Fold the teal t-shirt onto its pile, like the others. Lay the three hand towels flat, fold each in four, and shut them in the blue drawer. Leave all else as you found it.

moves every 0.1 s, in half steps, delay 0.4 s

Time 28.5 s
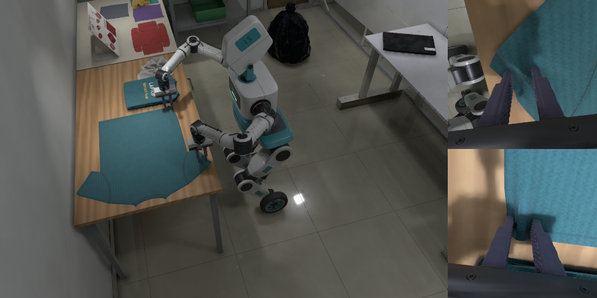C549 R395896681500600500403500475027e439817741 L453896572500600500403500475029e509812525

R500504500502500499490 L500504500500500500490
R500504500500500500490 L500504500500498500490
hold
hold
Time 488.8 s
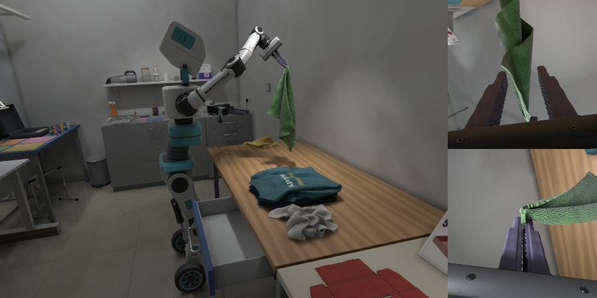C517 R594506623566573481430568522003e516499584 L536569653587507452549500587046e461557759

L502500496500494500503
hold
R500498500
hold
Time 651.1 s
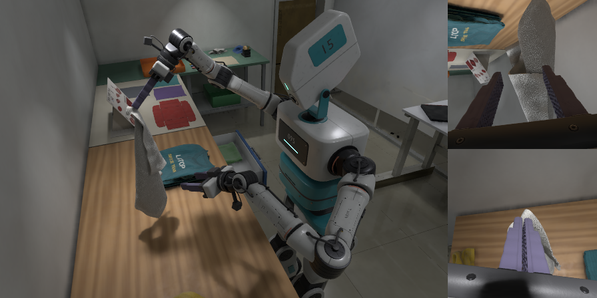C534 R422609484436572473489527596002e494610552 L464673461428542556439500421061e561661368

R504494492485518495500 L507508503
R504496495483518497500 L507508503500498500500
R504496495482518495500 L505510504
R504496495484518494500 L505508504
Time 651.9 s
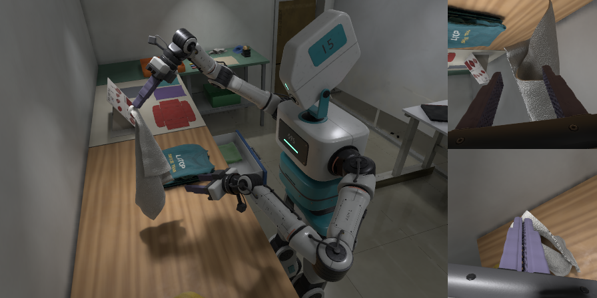C534 R424607482433570474518549585002e495609550 L467677463427541555440500420061e562663368

R504496495485516495500 L504508502500498500497
R504496495485516495500 L504508502500498500497
R504496495485516495500 L503508505
R504496495485516495500 L503508505
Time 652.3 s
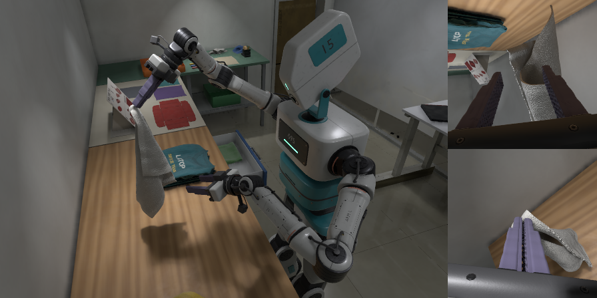C534 R425606481433570475531557576002e495609548 L468678464427541555440500420061e563664368

R504496495487516494500 L503508505500498500500
R504496495487514494500 L502510503
R503496493485514495500 L502508503501498502500
R503496493485516495500 L503508505
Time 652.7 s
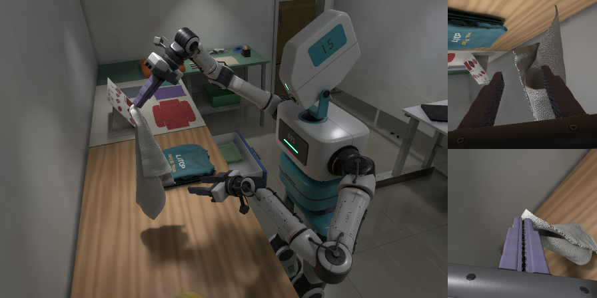C534 R426605480432569476542564565002e495608547 L469680464426540554441500420058e563666368

R502496496487516494500 L503508505
R502496496488516496500 L502510503
R502498496486516497500 L502510503500498500497
R504498495485516495500 L501510504500498500497
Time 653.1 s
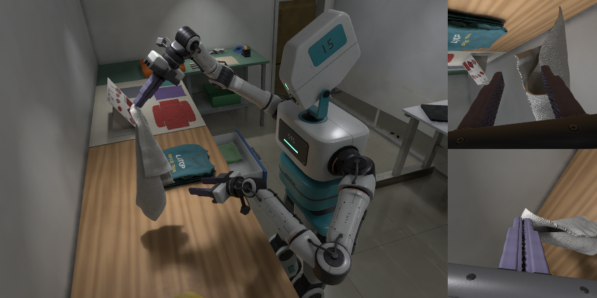C534 R426604478432569476551568552002e496608546 L469682465426540554442500419058e563668369

R504496495485514495500 L501508504
R504496495487514494500 L501508504
R502496496487514494500 L501508504
R501498497492510498500
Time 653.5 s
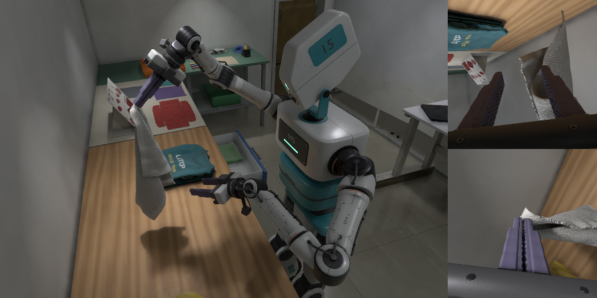C534 R427604477431569477560572536002e496607544 L470684466425540553442500418058e563671370

L501502502
R500500500 L501500502501498502500
hold
L500500500500500500500
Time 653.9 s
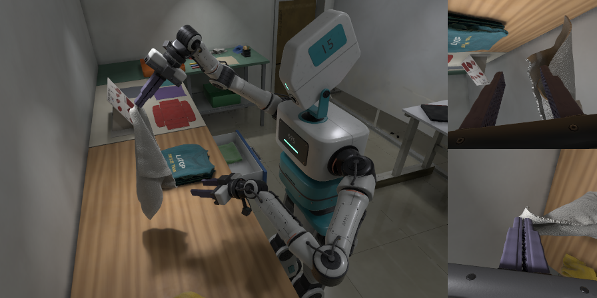C534 R428603476432570477566572522002e497607542 L470686467425540553443500418055e563672370

hold
hold
hold
hold
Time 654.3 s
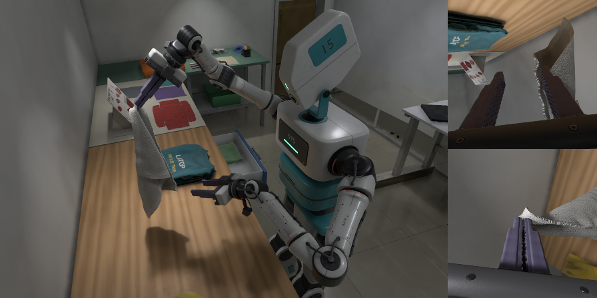C534 R428603476431569478566572522002e497607542 L470686467424539552443500418055e563673371

hold
hold
hold
hold
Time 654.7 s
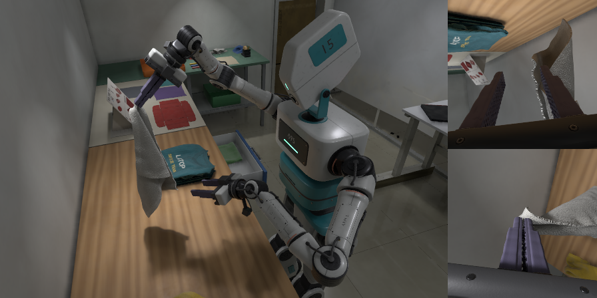C534 R428603476431569478566572522002e497607542 L470686467424539552443500418055e563673370

hold
hold
hold
hold
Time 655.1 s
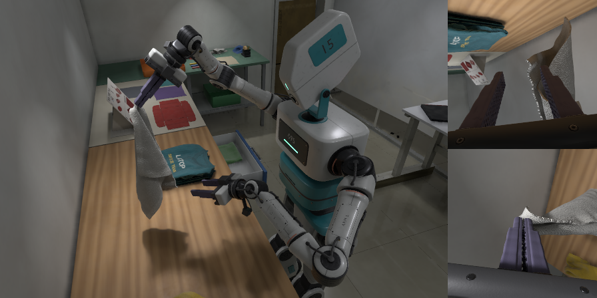C534 R428603476431569478566572522002e497607542 L470686467424539552443500418055e563673370

hold
hold
hold
hold
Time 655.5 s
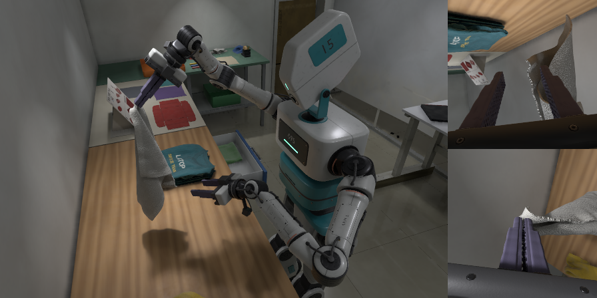C534 R428603476431569478566572522002e497607542 L470686467424539552443500418055e563673370

hold
hold
hold
hold
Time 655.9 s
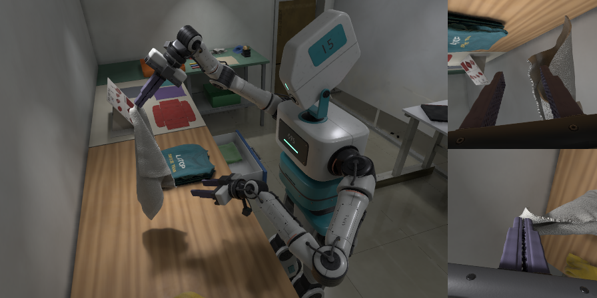C534 R428603476431569478566572522002e497607542 L470686467424539552443500418055e563673370

hold
hold
hold
hold
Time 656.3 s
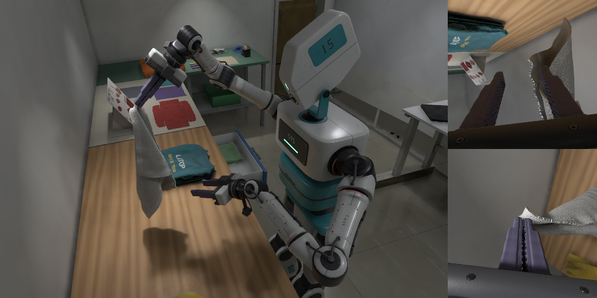C534 R428603476431569478566572522002e497607542 L470686467424539552443500418055e563673370

hold
L488502503
L474506508500498500500
L468508509
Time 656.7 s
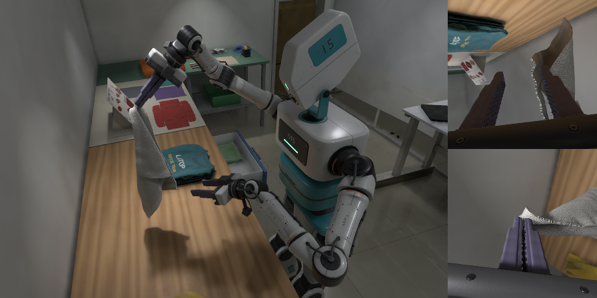C534 R428603476431569478566572522002e497607542 L470686467424539552443500418055e563673370

L469508508500498500497
L471506507500496500500
L472508509
L469508508500498500500
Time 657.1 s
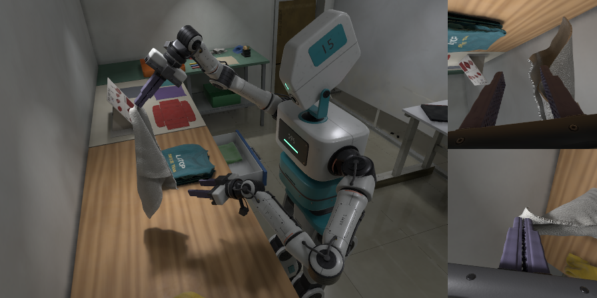C534 R428603476431569478566572522002e497607542 L467687468424539552444500417055e561673372

L469508508500498500500
L469506508500496500500
L473506506
L484504505
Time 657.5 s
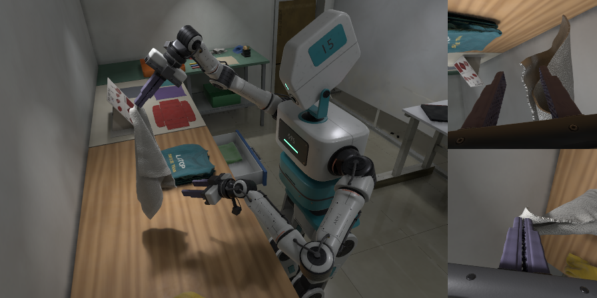C534 R428603476431569478566572522002e497607542 L460689470423539551445500416052e556675376

hold
L500500500
hold
hold
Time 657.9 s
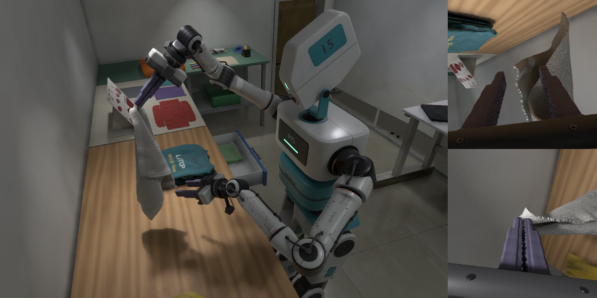C534 R428603476431569478566572522002e497607542 L454690472422540549447500415052e552676380

hold
hold
hold
hold
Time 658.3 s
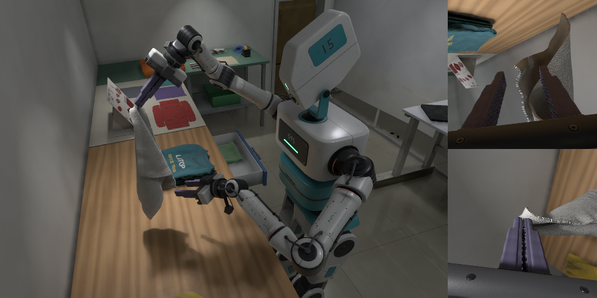C534 R428603476431569478566572522002e497607542 L454690472422539549447500415052e551676380

hold
hold
L485506510500500500496
L470514520500500500493
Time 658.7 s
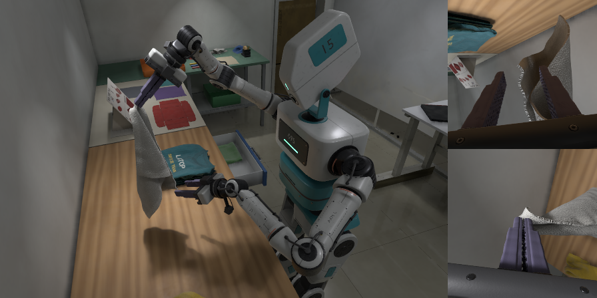C534 R428603476431569478566572522002e497607542 L454690472422539549447500415052e552676380

L465516523
L469514518500498500491
L476510514
L482508512501500502500e487498513
L487506509e492500510
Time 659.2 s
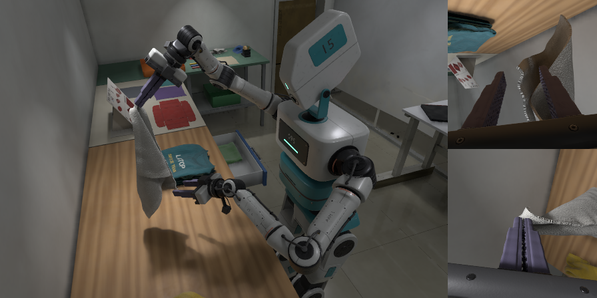C534 R428603476431569478566572522002e497607542 L450692474422539549447500415052e549677383

L492502505e496502508
Le498500504
L500500500500500500497
hold
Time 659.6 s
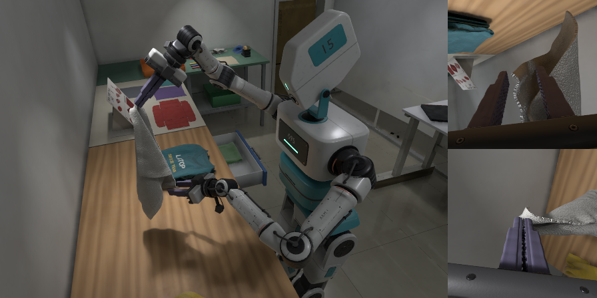C534 R428603476431569478566572522002e497607542 L445694477422539549447500415043e545677387

hold
L500500500500500500480
hold
hold
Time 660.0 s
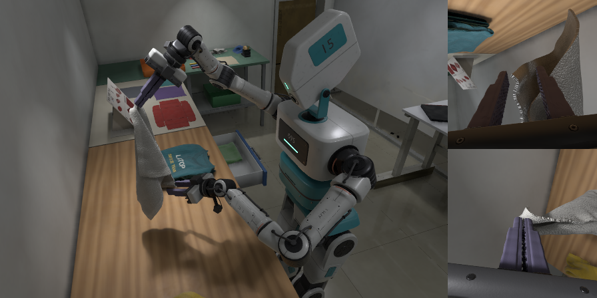C534 R428603476431569478566572522002e496607542 L444695478422539549447500415043e545677388

L500500500500500500490
hold
L500500500500500500495
L500500500500500500495
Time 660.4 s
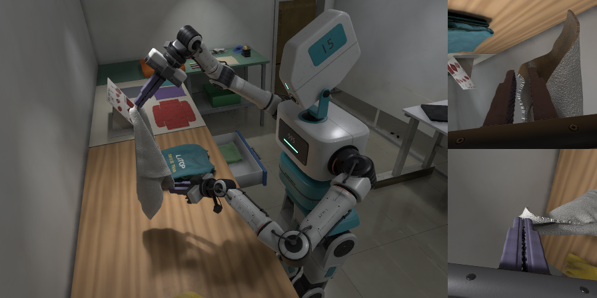C534 R428603476431569478566572522002e496607542 L444695478422539549447500415020e545677388

hold
hold
hold
hold
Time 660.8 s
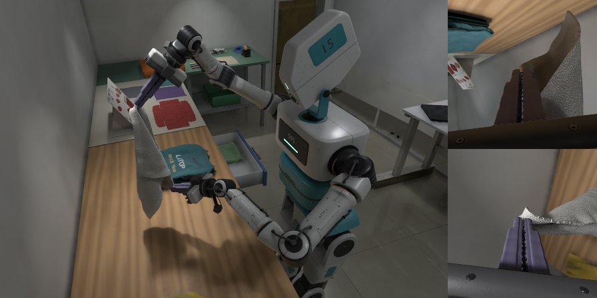C534 R428603476431569478566572522002e496607542 L443695478422539549447500415004e545677388

hold
hold
hold
hold
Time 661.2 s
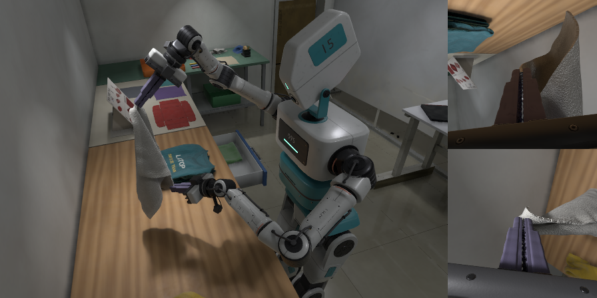C534 R428603476431569478566572522002e496607542 L443695478422539549447500415004e545677388

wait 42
R493502507496502498500 L506496484493500500500
R484504513491504497500 L510492467487500502500
R481506515489504495500 L511490462486500500500
R483506514491504497500 L511492462486500500500
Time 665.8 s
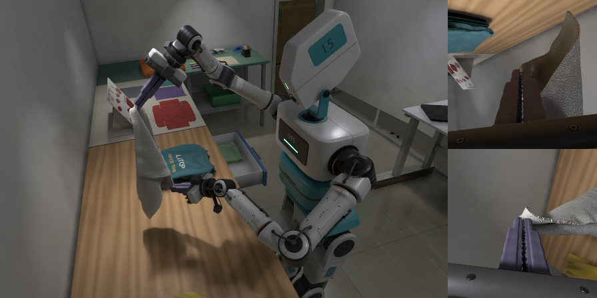C534 R428603476431569478566572522002e496607542 L443695478422539549447500415004e545677388

R484508513492506498500 L512490461486502500500
R484512513491506497500 L511488459486502500500
R483514511491504497500 L510486460486502500500
R483516511491504497500 L510488460486500500500
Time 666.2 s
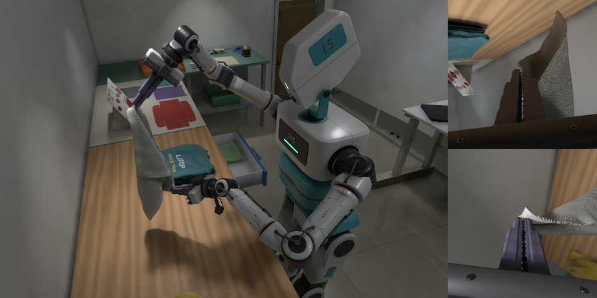C534 R425604478433570476568572517002e496608544 L445693472422542546447494415004e546674385

R484516513491504497500 L509488458486500500500
R485518510491504497500 L509488458486500500500
R484518508491506497500 L508486457486502500500e516462477
R484520508491506497500 L508486457486502500500e516464480
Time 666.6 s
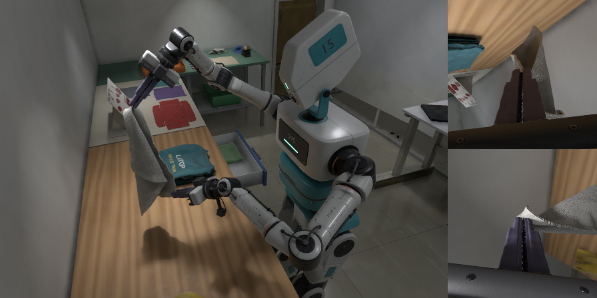C534 R421606481433570473570571510002e494610547 L448691464422547542446484417004e549668379

R484522508489506495500 L508484454483500499500
R482526509489506495500 L507486452480500499500
R481530510488506496500 L505484449478502500500
R481534508488506496500 L504482447479502502500
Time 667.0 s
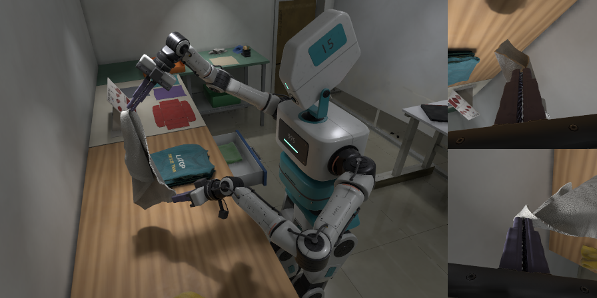C534 R418610483434569471572569502002e492614550 L450688454422551537446476420004e553661374

R481538508487506494500 L501482444479500502500
R482542505487506494500 L500482445478500500500
R484544505487506494500 L497482445480500499500
R486546504487506494500 L495482448480502499500
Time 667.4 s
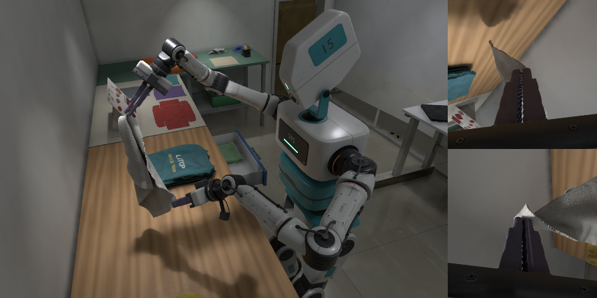C534 R414616485435569468574567493002e490618554 L451685444423556530445464424004e556655371

R489546502487506494500 L495482453479502502500
R494544502488506496500 L495482456479500502500
R498544501488506496500 L494484458481500500500
R500544500489506495500 L495486463483500499500e503476501
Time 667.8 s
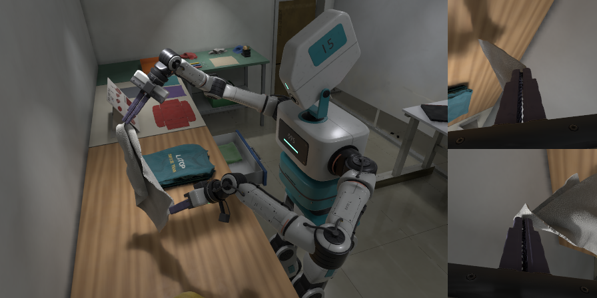C534 R410626487436568464577562482002e487627559 L451680430423560520445452432004e560649368

R501546497489506495500e501526523 L494488466483500499500
R503546498489506495500 L493486464484500501500
R504546499489504495500 L492486467484502501500
R504552499489504495500 L492488467481502500500
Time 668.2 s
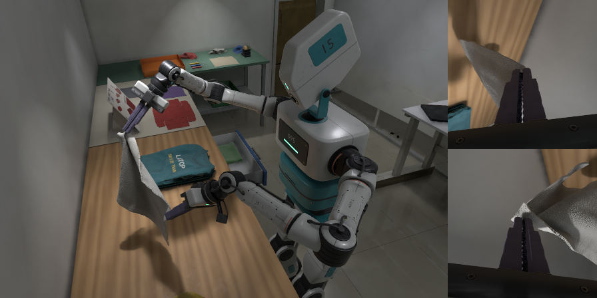C534 R408635487437567461577558474002e487633563 L450677422422562513444443440003e561646367

R503552498489504495500 L491486468481500500500
R506550498491506497500 L490488471484500501500
R509550499489506498500 L490490473484500501500
R511554495489504495500 L490490473483500499500
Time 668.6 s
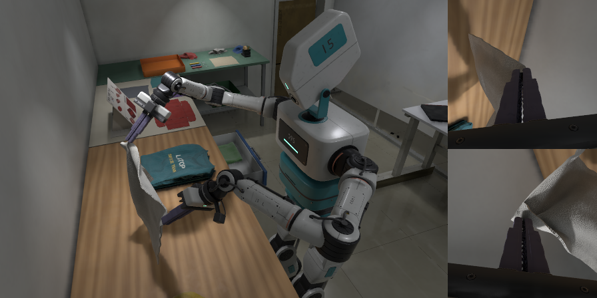C534 R409645487438566458578553467002e487639568 L449674414423563506444436448003e562642367

R512554497489504495500 L487488477483500499500
R514550496489506495500e505554508 L487490480484502501500
R508532497493504497500e503546501 L494494487
Re501520497
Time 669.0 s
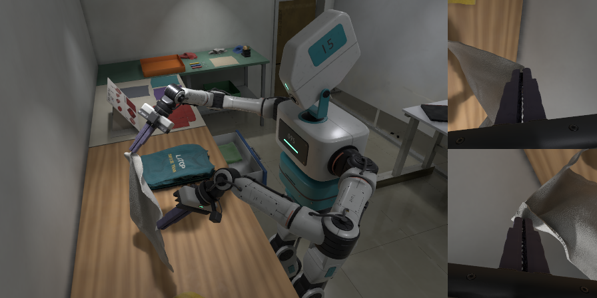C534 R410657486437564456578548459002e488647573 L447671407422563498444429457003e561640368

hold
hold
R501500502
hold
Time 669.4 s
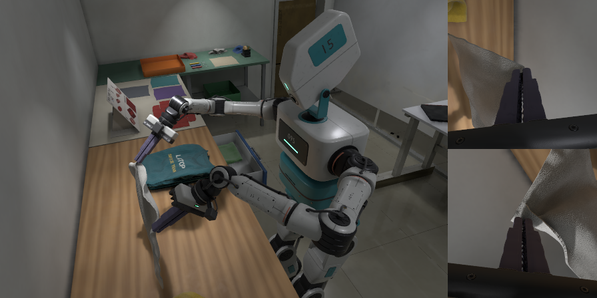C534 R413667485438563453578542454002e489656575 L444670403422562492444425465003e560638369

hold
hold
hold
hold
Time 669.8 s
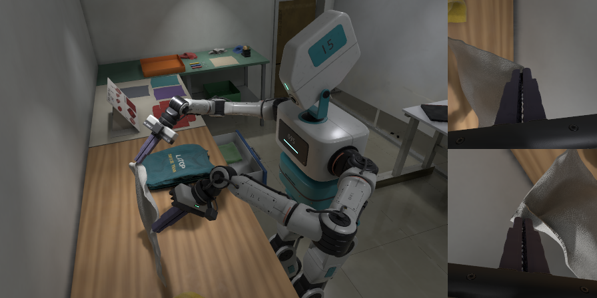C534 R413667485438563453578542454002e489657575 L444669403422562492444425465003e560638369

hold
hold
hold
hold
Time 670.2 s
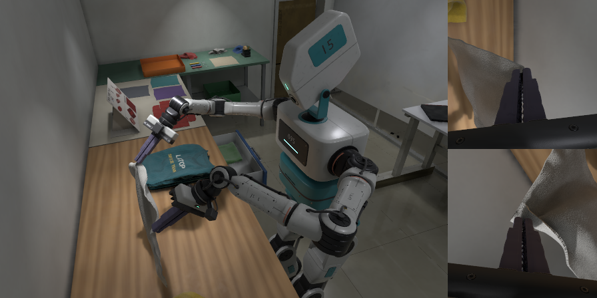C534 R413667485438563453578542454002e489657575 L444669403422562492444425465003e560638369

hold
hold
hold
hold
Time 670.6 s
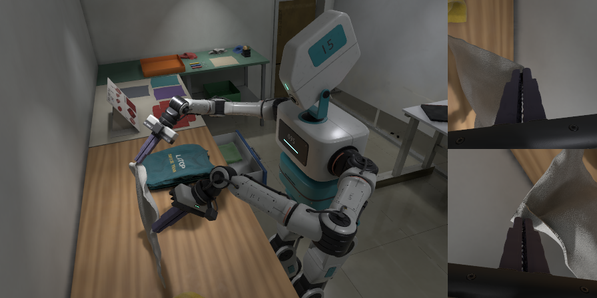C534 R413667485438563453578542454002e489657575 L444669403422562492444425465003e560638369

hold
hold
hold
hold
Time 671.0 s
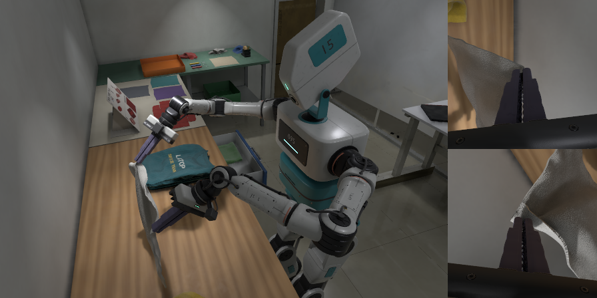C534 R413667485438563453578542454002e489657575 L444669403422562492444425465003e560638369

hold
hold
hold
hold
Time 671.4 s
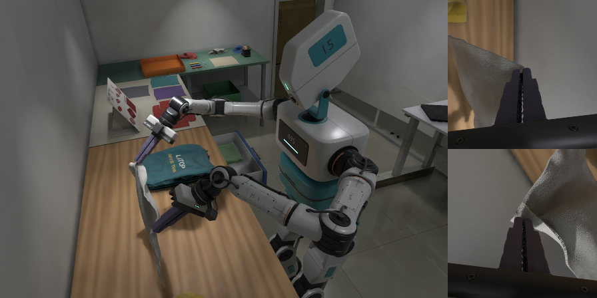C534 R413667485438563453578542454002e489657575 L444669403422562492444425465003e560638369

hold
hold
hold
hold
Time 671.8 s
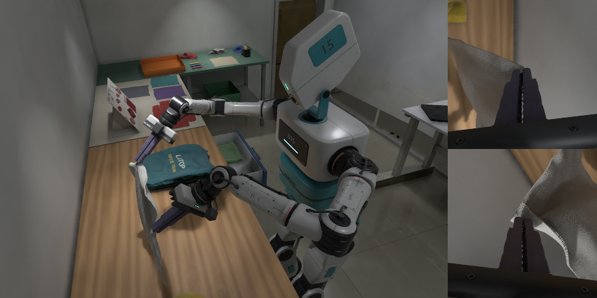C534 R413667485438563453578542454002e489657575 L444669403422562492444425465003e560638369

hold
hold
hold
hold
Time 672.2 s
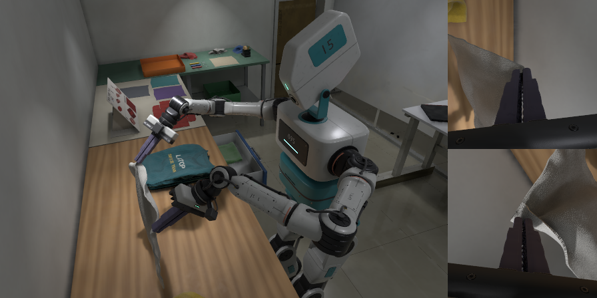C534 R413667485438563453578542454002e489657575 L444669403422562492444425465003e560638369

hold
hold
hold
hold
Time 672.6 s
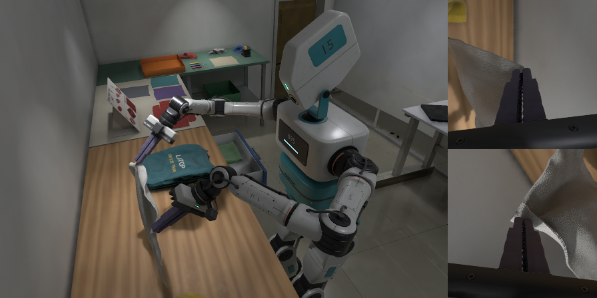C534 R413667485438563453578542454002e489657575 L444669403422562492444425465003e560638369

hold
hold
hold
hold
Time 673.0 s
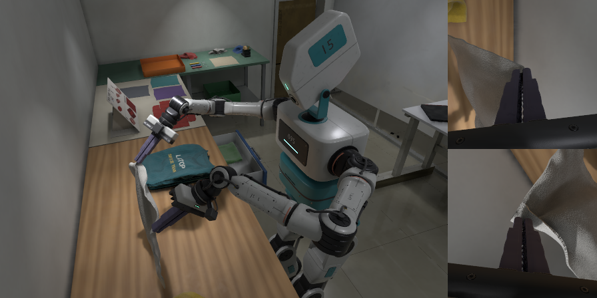C534 R413667485438563453578542454002e489657575 L444669403422562492444425465003e560638369

hold
hold
R503520505501500497500 L503520505501500497500
R508538509501500494500e507526507 L508540509502500496500
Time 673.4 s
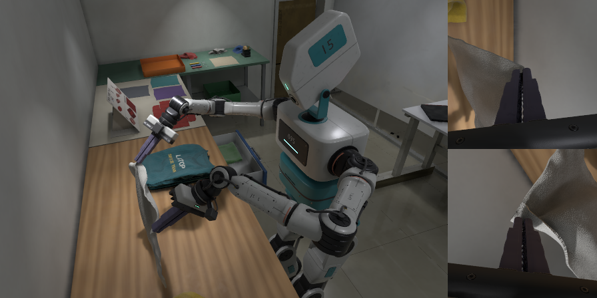C534 R413667485438563453578542454002e489657575 L444669403422562492444425465003e560638369

R513546513501500494500e508532509 L515550512502502496500
R518546512501502494500e510532512 L519548511504502495500
R522546512500502493500e511538510 L522546512503502493500
R525544512502500492500e513540508 L524544515503502493500
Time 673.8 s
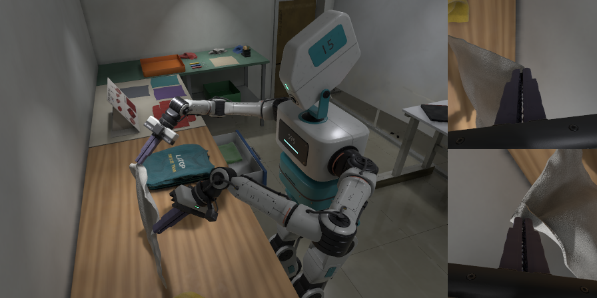C534 R413670486439564454578542454002e489657576 L445672404423563492443426464003e560639369

R530546516501500490500e514542507 L530544516504500492500
R535542517500502488500e517546503 L537544516506502491500
R541542519501502487500e519552500 L543544517506502491500
R545542518501502487500e521554498 L546544520506502491500
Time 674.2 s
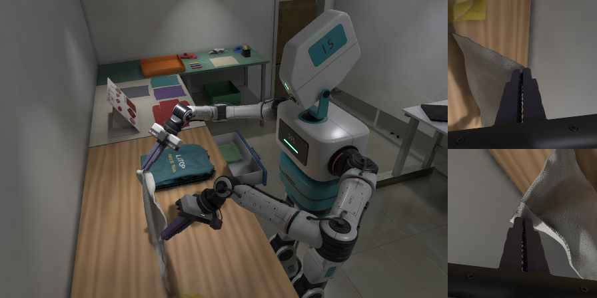C534 R417680489442567454580538454002e491665578 L449683407426567495439429464003e561642368

R549544520501502487500e524554501 L549544520505502489500
R551544519501502487500e528554499 L552544521505502489500
R554548520502504484500e531560492 L555548521505502489500
R553550523501506483500e534566482 L556552523507504488500
